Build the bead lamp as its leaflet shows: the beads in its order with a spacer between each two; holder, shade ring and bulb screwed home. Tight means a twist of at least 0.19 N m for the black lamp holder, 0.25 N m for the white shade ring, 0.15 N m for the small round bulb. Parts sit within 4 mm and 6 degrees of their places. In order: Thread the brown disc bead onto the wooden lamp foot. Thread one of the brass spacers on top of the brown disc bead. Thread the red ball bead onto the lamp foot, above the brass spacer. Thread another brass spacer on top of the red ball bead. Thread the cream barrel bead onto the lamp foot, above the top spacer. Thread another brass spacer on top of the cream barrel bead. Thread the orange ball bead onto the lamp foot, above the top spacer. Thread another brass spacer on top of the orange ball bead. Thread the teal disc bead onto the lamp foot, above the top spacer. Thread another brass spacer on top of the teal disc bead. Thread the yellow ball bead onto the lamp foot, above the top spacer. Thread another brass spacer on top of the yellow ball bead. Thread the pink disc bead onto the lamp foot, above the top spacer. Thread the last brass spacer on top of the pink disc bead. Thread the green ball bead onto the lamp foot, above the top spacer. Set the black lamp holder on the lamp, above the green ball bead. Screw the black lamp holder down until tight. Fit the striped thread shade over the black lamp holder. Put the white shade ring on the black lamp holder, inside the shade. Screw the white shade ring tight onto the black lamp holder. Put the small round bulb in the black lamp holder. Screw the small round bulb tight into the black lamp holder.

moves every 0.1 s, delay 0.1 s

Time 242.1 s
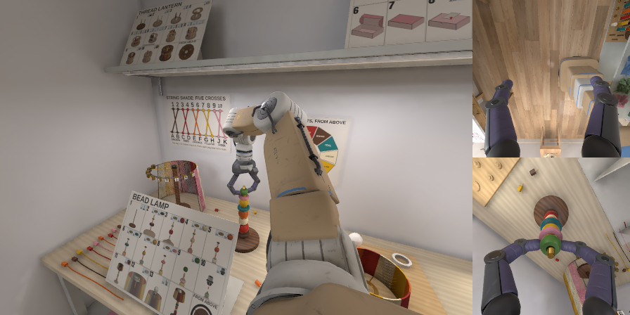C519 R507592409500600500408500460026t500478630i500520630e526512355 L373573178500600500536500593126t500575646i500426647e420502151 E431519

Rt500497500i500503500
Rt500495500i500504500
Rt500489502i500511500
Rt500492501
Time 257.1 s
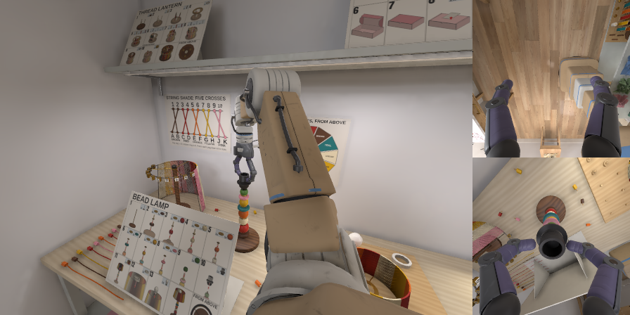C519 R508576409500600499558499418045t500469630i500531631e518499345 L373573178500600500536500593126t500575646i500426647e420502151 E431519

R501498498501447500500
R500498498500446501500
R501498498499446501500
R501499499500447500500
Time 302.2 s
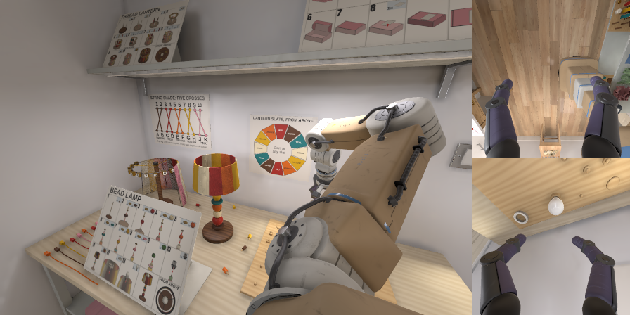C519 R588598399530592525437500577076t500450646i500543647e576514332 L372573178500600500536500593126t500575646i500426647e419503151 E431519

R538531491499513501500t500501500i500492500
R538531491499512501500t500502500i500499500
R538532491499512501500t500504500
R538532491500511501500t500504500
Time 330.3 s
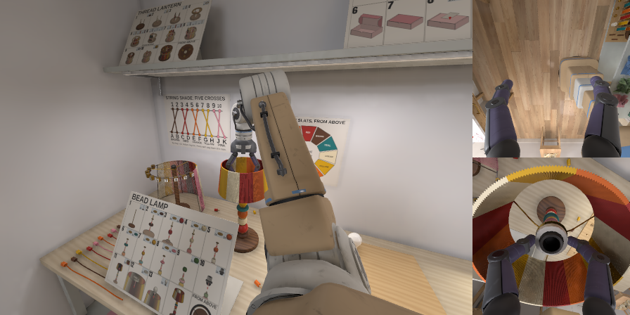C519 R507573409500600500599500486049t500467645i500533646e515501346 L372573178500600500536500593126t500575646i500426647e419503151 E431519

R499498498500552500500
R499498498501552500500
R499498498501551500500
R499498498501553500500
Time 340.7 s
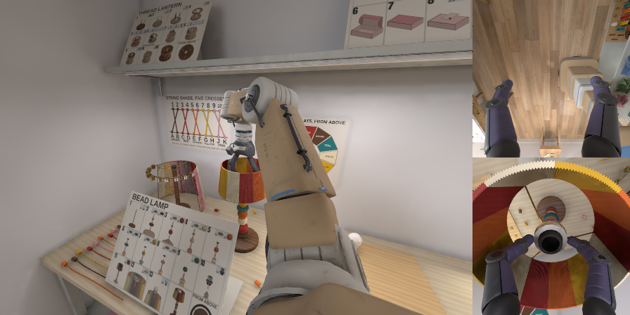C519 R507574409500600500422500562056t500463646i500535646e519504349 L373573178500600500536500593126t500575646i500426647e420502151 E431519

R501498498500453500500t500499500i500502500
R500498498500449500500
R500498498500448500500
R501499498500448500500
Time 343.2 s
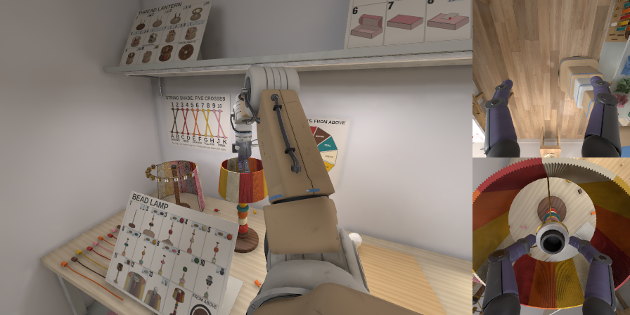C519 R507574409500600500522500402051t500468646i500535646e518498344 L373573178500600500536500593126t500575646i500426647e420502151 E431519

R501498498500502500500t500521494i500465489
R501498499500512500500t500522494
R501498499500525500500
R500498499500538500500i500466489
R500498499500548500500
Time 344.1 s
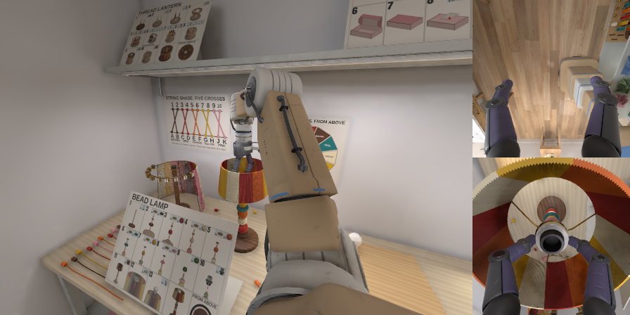C519 R507574409500600500435500424049t500468646i500534646e519499345 L372573178500600500536500593126t500575646i500426647e419503151 E431519

R500498499500553501500
R500498499500552500500
R500499499500544500500
R499499499500533500500
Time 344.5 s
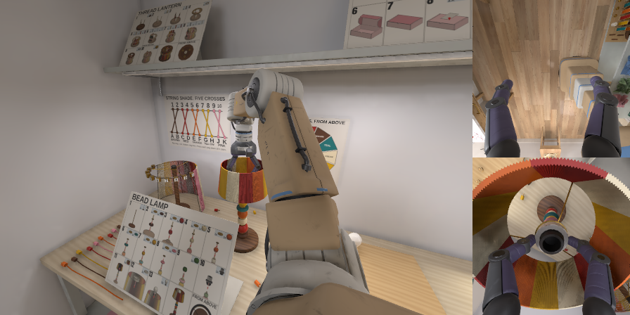C519 R507574409500600500400500493049t500468646i500533646e519501347 L372573178500600500536500593126t500575646i500426647e419503151 E431519

R500499499500526500500
R500499499500520500500
R500499499501518500500
R500499499501518500500
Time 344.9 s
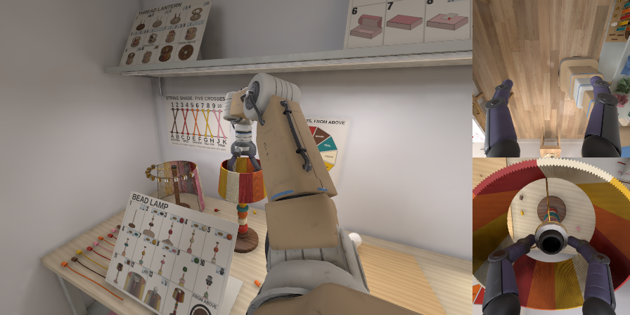C519 R507575409501600500406501534049t500467646i500533646e519502348 L372573178500600500536500593126t500575646i500426647e419503151 E431519

R500499499500518501500
R500499499500517501500
R500499499500517500500
R500499499500518500500
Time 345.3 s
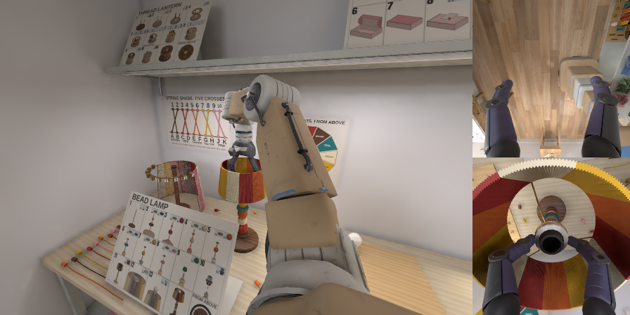C519 R507575409500600500419500558049t500467646i500533646e519503349 L372573178500600500536500593126t500575646i500426647e419503151 E431519

R500499499500518500500
R500499499501518500500
R500499499501517500500
R500499499500517501500
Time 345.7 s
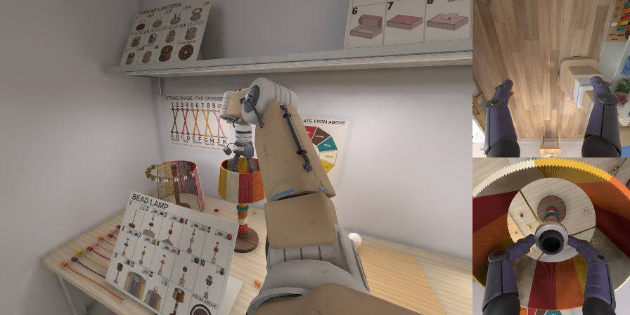C519 R507575409501600500437500578049t500467646i500533646e519505350 L372573178500600500536500593126t500575646i500426647e419503151 E431519

R500499500500518501500
R500499499500517500500
R500499499500518500500
R500499499501518500500
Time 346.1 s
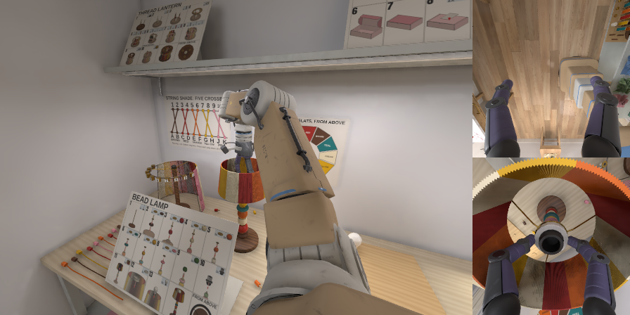C519 R507575409500600500457500590049t500467646i500533646e518506351 L372573178500600500536500593126t500575646i500426647e419503151 E431519

R500499499501517500500
R500499499500516500500
R500499499500511500500
hold
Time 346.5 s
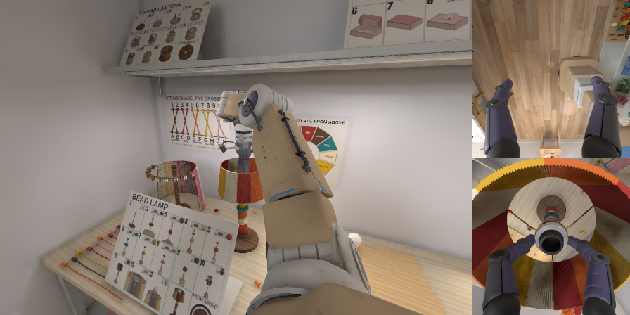C519 R507575409500600500481500598049t500467646i500533646e517508352 L372573178500600500536500593126t500575646i500426647e419503151 E431519

R501498498500499500500
hold
hold
hold
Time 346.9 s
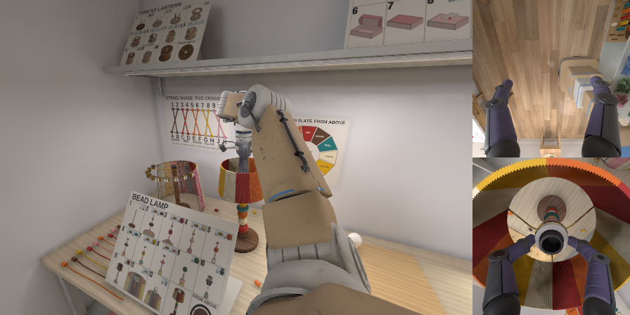C519 R507575409501600499486501599049t500467646i500533646e517508352 L372573178500600500536500593126t500575646i500426647e420503151 E431519

hold
R501499498501502500500
R501499498501504500500
hold
hold
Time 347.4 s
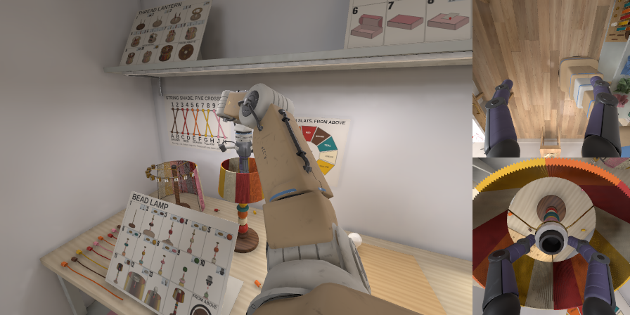C519 R507575409501600500488500599049t500467646i500533646e517508352 L373573178500600500536500593126t500575646i500426647e420503151 E431519

Rt500518495i500475493
Rt500506499i500491499
Rt500499500i500501500
Rt500497500i500503500
Rt500495500i500504500
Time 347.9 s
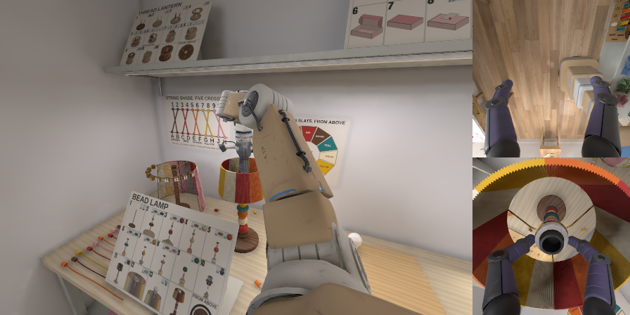C519 R507575409501600500489500599053t500466646i500535647e517508352 L373573178500600500536500593126t500575646i500426647e420503151 E431519

R500498499t500494500i500505500
Ri500504500
Rt500498500i500502500
R501497498
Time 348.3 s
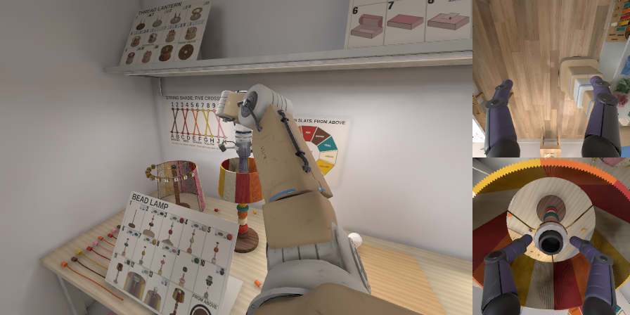C519 R507575409501600500489500599063t500460646i500539647e517508352 L373573178500600500536500593126t500575646i500426647e420502151 E431519

R501490498501501497500
R501481498501501493500
R499473498501500490500
R500468498501500488500
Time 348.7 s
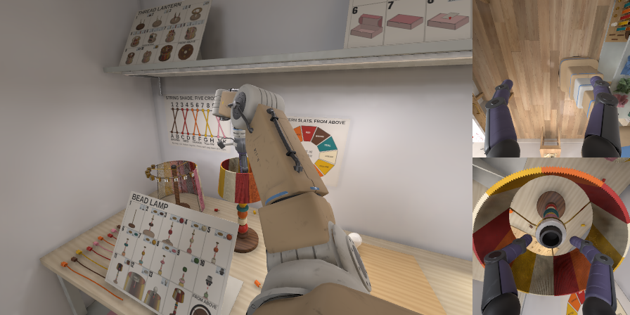C519 R507570409507600501490500600063t500460646i500539647e512507350 L372573178500600500536500593126t500575646i500426647e419503150 E431519

R503467498501500487500e460526502
R508466500501500488500e471533509
R515471504501498490500e491518507
R533483505501498493500e509499503
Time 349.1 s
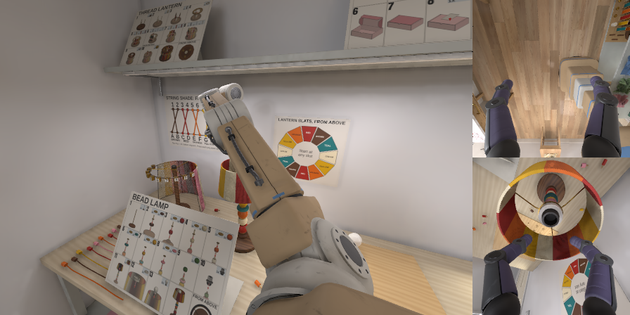C519 R510556410525597503490500599063t500460646i500539647e498515350 L373574178500600500536500593126t500575646i500426647e420503150 E431519

R548493506501498496500e519493504
R553498505500497497500e523496506
R553499504500496497500e523499507
R553500501501497497500
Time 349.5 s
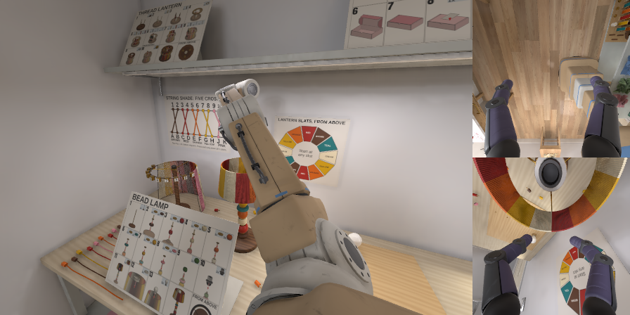C519 R529553413530595504486500599063t500460646i500539647e505513352 L373573178500600500536500593126t500575646i500426647e420502150 E431519

R553500498501497497500
R552502494500497497500
R553504492500497497500e529490497
R552507490501497497500e533484492
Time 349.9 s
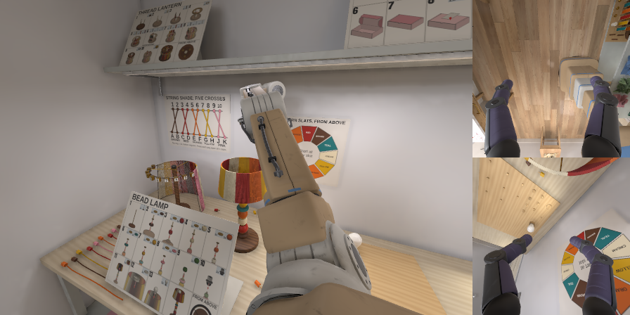C519 R551554413533594506481500598063t500460646i500539647e516510353 L373573178500600500536500593126t500575646i500426647e420503150 E431519

R551511487501497497500e538482489
R548515485500498497500e541482484
R546520484500498497500e543487483
R543525484501497497500
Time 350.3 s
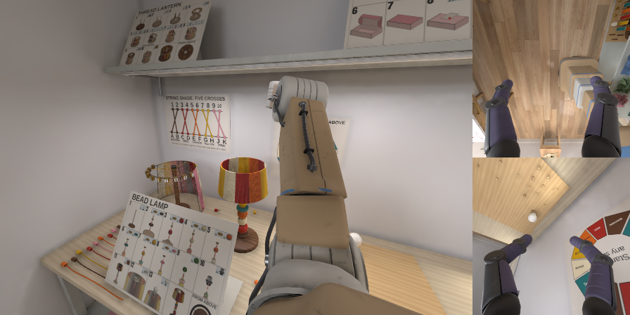C519 R572560409535593508477500597063t500460646i500539647e533503348 L372573178500600500536500593126t500575646i500426647e419503151 E431519

R541528484501497497500
R538532484501498497500
R535536485500498498500
R532538486500498498500
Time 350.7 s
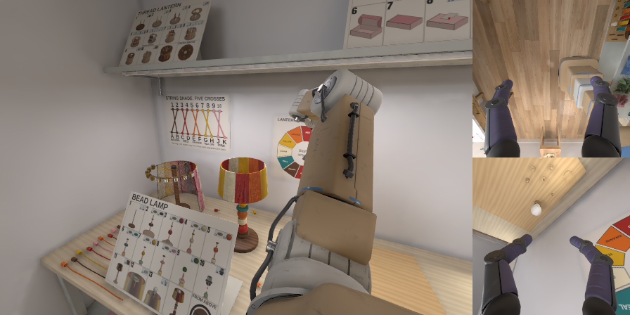C519 R589573403538592511473500596063t500460646i500539647e552502341 L372573178500600500536500593126t500575646i500426647e419503151 E431519

R529539486501498498500
R528541486501498498500
R526542487
R524544488500499499500
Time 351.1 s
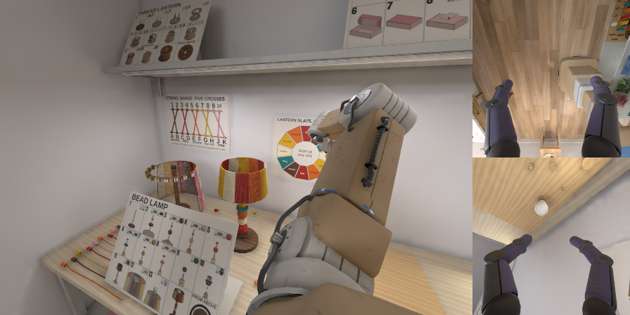C519 R600589398540591512471500596063t500460646i500539647e566509338 L372573178500600500536500593126t500575646i500426647e419503151 E431519

R521545490501498498500
R519546491
R516544492501499499500
R511537494
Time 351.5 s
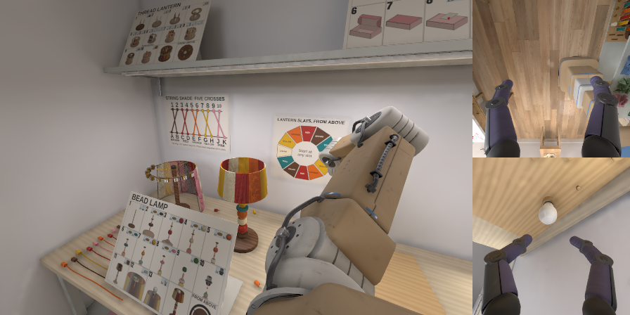C519 R610611394541590513469500595063t500460646i500539647e573519338 L372574178500600500536500593126t500575646i500426647e419503151 E431519

R506528497
R504518498
R502509498
hold
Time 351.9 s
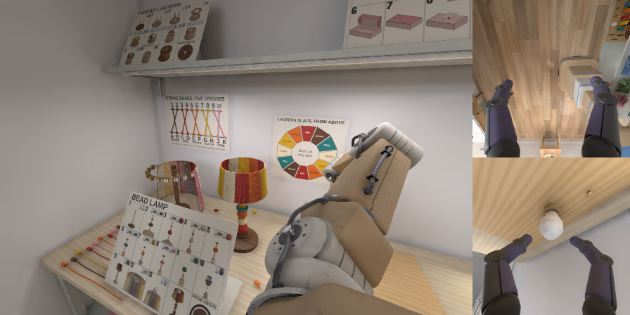C519 R613623393541590514469500595063t500460646i500539647e576526340 L372573178500600500536500593126t500575646i500426647e419503151 E431519

R501500498
R501499499500499500500
hold
hold
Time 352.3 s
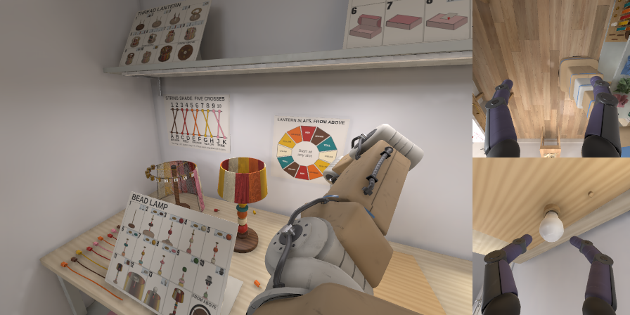C519 R613623393541590514468500595063t500460646i500539647e576527340 L372574178500600500536500593126t500575646i500426647e419503151 E431519

R500503499t500502500i500497500
R500508499t500506499i500492499
R500510499t500501500i500499500
R500510499
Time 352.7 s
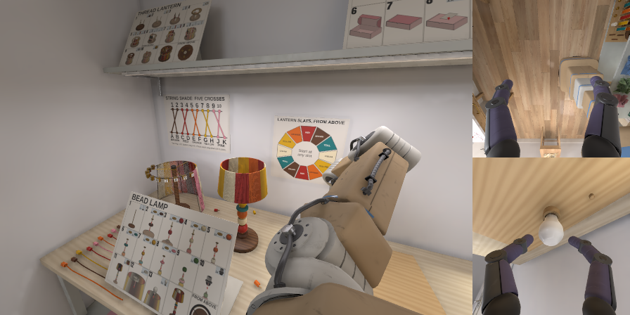C519 R613626393541590514468500595055t500463645i500535646e576528340 L372574178500600500536500593126t500575646i500426647e419503151 E431519

R500507499
R501504498
R501502498i500501500
hold
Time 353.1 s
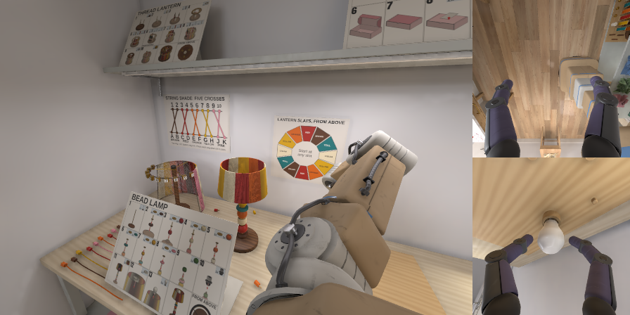C519 R613629393541590514468500595060t500461646i500538646e576531341 L372573178500600500536500593126t500575646i500426647e419503151 E431519

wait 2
Rt500512500i500488500
hold
Rt500512500i500488500
Rt500504499i500494499
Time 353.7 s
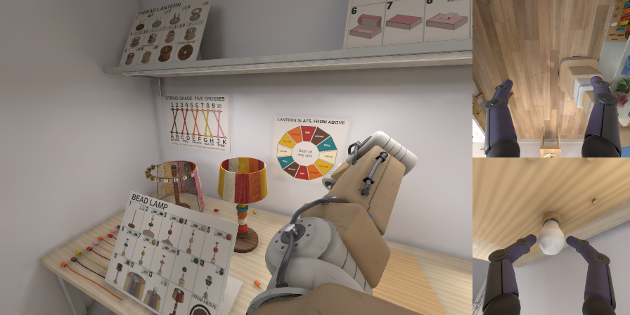C519 R613630393541590514468500595044t500470646i500531647e576531341 L372574178500600500536500593126t500575646i500426647e419503151 E431519

Rt500508497i500486496
Rt500514496i500478493
Rt500515496i500478493
Rt500516496i500477493
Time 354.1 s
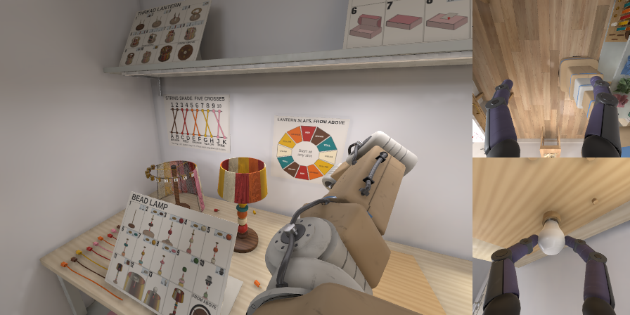C519 R613630393541590514468500595038t500473645i500527646e576531341 L372573178500600500536500593126t500575646i500426647e419503151 E431519

R500498499
hold
hold
R501496499e497497503 L501497499
R501490499e497490502 L501490498e500492501
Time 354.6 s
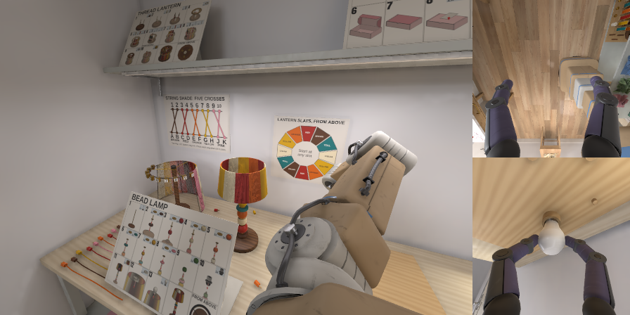C519 R613630393541590514468500595037t500473646i500527646e576531341 L372573178500600500536500593126t500575646i500426647e419503151 E431519

R500482499e500484501 L501481498e500484502
R500475498e501479500 L501476499e501478503
R501474498e501477499 L501475499e501477504
R501477499e500479500 L500477498e500479503
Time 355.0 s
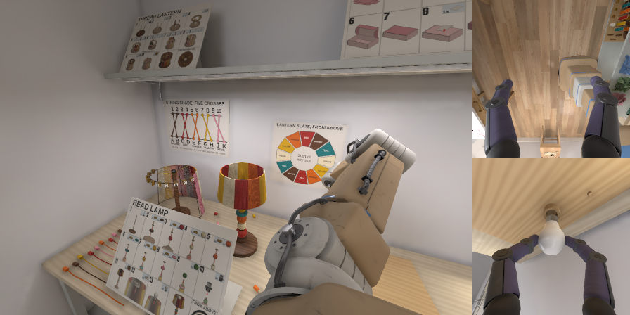C519 R612629393541590514468500595037t500473646i500527646e575531342 L372572178500600500536500593126t500575646i500426647e419504152 E431519

R500482499e500483502 L500484498e498482500
R500490499 L500492499
hold
hold
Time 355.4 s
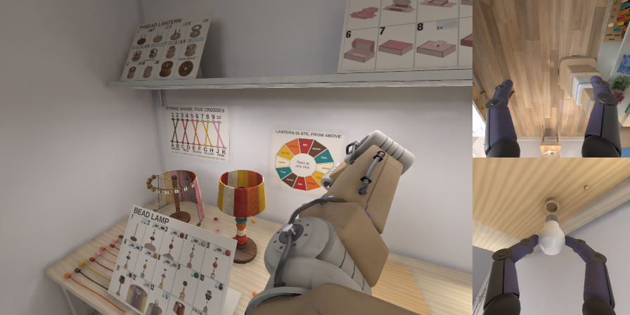C519 R612630394541590514468500595037t500473646i500527646e575531342 L371574179500600500536500593126t500575646i500426647e418503152 E431519

hold
hold
R501493499
R499486499
R493475498
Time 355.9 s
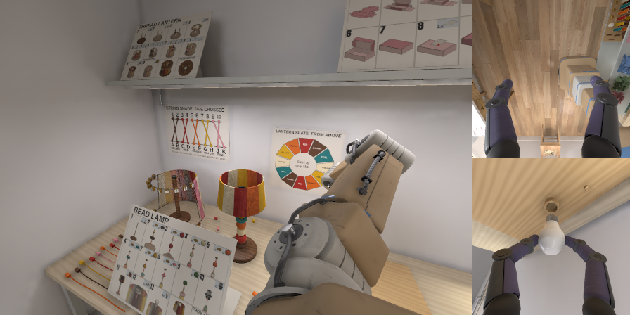C519 R612629394541590514468500595037t500473646i500527646e575530342 L371573179500600500536500593126t500575646i500426647e418503152 E431519

R485466498500499500500
R473462498500497500500
R465464498500496500500
R462464499500495500500
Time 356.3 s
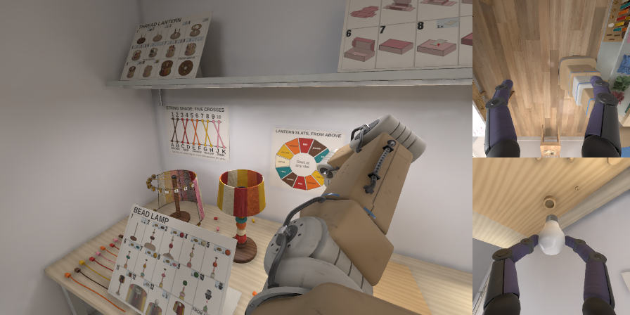C519 R605616393541590515466500594037t500473646i500527646e574521338 L371573179500600500536500593126t500575646i500426647e418503152 E431519

R460464500499494500500
R461464500499494501500
R462463501500493501500
R461462501500491500500
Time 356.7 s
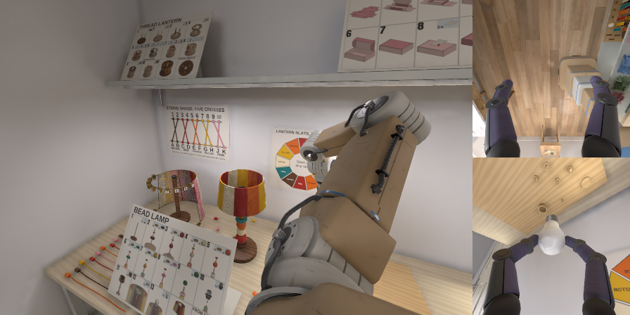C519 R588601394540590519458500591037t500473646i500527646e570511335 L371573179500600500536500593126t500575646i500426647e418503152 E431519

R462462501500490500500
R462462502499489501500
R462462503499488501500
R462462504500486500500
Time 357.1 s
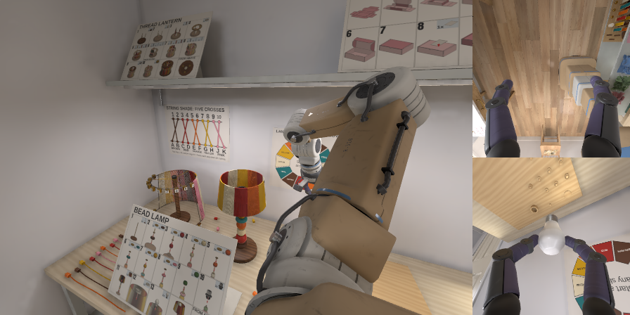C519 R571585395537590524445500584037t500473646i500527646e565502332 L371573179500600500536500593126t500575646i500426647e418503152 E431519

R461462504500484500500
R461464504499483501500
R462465505499482501500
R461465507500480501500
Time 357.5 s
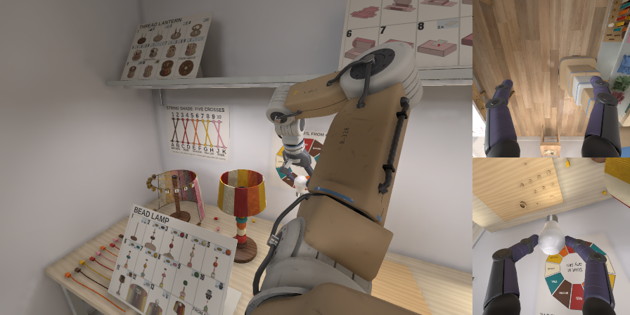C519 R554570397531590532428501569037t500473646i500527646e558494329 L371573179500600500536500593126t500575646i500426647e419503152 E431519

R459467508500478501500e488492499
R458469508500477501500e489496503
R457472509500477501500e486497505
R456476510500476500500e483496505
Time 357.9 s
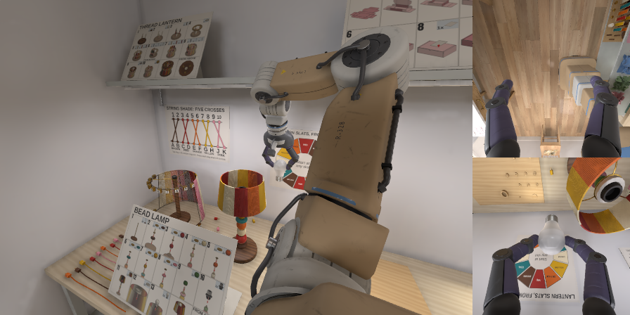C519 R536556401519590539410500543037t500473646i500527646e552491328 L371573179500600500536500593126t500575646i500426647e419503152 E431519

R455481511500475500500
R456490512500476501500e485502512
R459500511501478501500e490508517
R470510508501485501500
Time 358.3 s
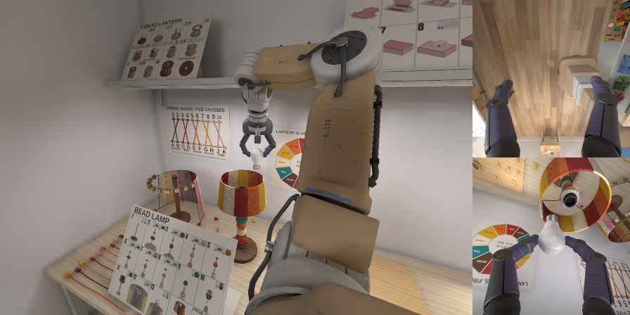C519 R516549406504590543400501508037t500473646i500527646e545490331 L371574179500600500536500593126t500575646i500426647e419503152 E431519

R481516505
R491515501500498500500
R498510499
hold
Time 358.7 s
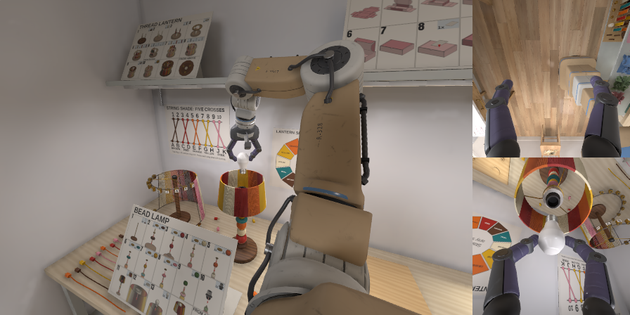C519 R506554409498590543400500495037t500473646i500527646e543493336 L372573179500600500536500593126t500575646i500426647e419503151 E431519

R501500498501500501500
hold
hold
hold
